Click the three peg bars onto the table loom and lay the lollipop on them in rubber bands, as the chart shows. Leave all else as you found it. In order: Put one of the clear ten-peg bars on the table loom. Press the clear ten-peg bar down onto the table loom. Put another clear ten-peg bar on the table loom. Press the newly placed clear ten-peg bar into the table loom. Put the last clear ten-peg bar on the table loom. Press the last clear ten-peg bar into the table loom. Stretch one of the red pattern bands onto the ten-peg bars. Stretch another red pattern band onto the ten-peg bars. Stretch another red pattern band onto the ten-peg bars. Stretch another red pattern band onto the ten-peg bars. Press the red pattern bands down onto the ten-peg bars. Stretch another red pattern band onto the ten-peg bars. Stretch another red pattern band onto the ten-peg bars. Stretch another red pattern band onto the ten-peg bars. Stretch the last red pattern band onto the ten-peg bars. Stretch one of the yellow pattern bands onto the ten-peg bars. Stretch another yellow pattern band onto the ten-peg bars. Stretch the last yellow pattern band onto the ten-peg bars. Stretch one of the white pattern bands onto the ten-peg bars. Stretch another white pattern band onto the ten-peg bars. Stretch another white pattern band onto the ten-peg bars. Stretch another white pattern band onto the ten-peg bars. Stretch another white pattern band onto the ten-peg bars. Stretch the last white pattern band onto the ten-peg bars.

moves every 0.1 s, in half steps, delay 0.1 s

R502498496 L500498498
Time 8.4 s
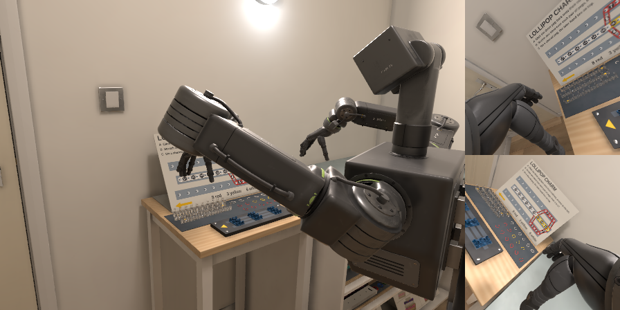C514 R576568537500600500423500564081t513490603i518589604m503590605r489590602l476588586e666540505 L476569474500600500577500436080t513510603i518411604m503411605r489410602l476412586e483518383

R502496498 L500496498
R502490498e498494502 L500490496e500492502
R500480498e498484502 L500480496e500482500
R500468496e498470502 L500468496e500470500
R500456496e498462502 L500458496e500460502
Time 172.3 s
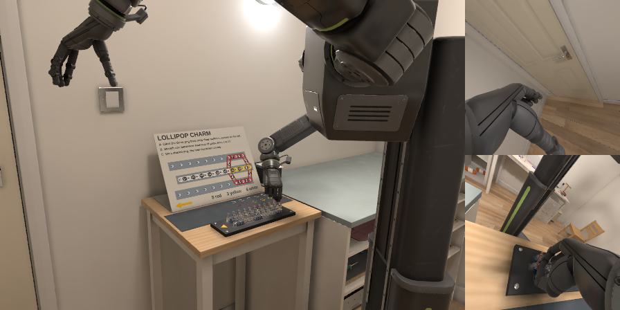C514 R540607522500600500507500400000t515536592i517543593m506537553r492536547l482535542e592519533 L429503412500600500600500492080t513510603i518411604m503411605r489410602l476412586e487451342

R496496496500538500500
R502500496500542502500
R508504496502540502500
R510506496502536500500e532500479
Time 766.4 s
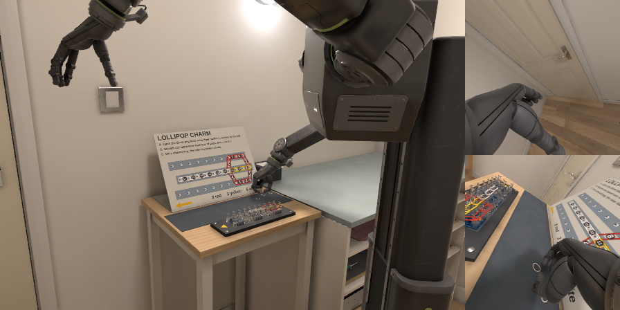C514 R531611555501600493401500485005t515527591i515552592m505537562r492534555l482533550e598525526 L429503412500600500600500492080t513510603i518411604m503411605r489410602l476412586e487451342

R504496498500532500500
R502496498500522500500
R502496498500514500500
R502496498502508500500
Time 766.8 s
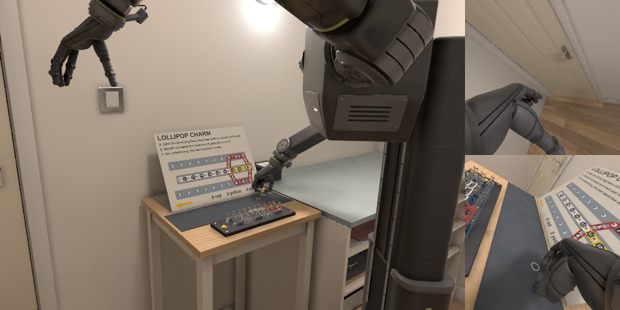C514 R531611555500600493400500503005t515527591i515552592m505537562r492534555l482533550e602523525 L429503412500600500600500492080t513510603i518411604m503411605r489410602l476412586e487451342

hold
hold
hold
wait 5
R498506496500498500500t500502499i500498499
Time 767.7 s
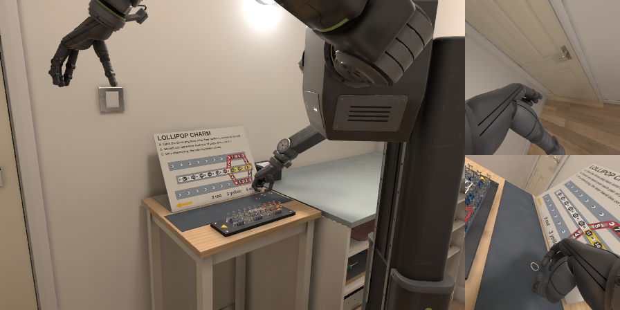C514 R531611555500600493400500505005t515527591i515552592m505537562r492534555l482533550e603522525 L429503412500600500600500492080t513510603i518411604m503411605r489410602l476412586e487451342

R494512496500494500500t500505498i500496498m500500499r500500499l500500499
R490520494500492500500t500502500i500499500m500500501r500500501l501500500
R490522494500490500500t500503499i500498499m500500499r500500499l500500499
R492524494500492500500t500503499i500498499m500500497r500500497l501500498e480522500
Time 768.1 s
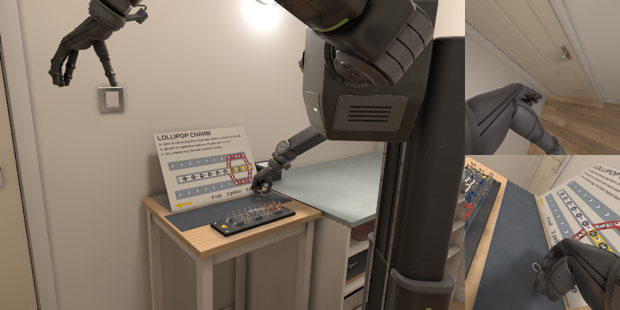C514 R530613554500600493400500502001t515530590i515550591m505536562r492534555l482533550e601524525 L429503412500600500600500492080t513510603i518411604m503411605r489410602l476412586e487451342

R494522496i500497499m500500497r500500497e482518500
R498518498500496502500m500500497l501500498e486516498
R500514498t500498501i500501501m500500503r500500503l500500502e490514498
Rt500497502m500500503r500500502l500500502e494508498
